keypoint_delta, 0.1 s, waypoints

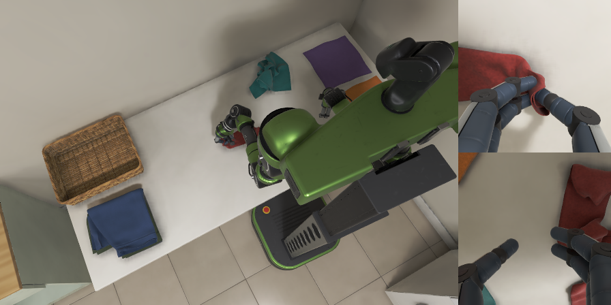R 421 1458 788, 0 100 0, -12 0 -99, 39, tips 0 -28 145, 12 27 147, -12 27 147. L -78 1507 644, -9 99 -4, -91 -10 -40, 0, tips 0 5 144, 12 -6 146, -12 -5 147. Base. Camera 1560, -3 93 36, 100 3 0

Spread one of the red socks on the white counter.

R501500500501500505499500496t500500500i500500500m500500500 L520500510485497493484500492t500471481i500523488m500525485 B500501500
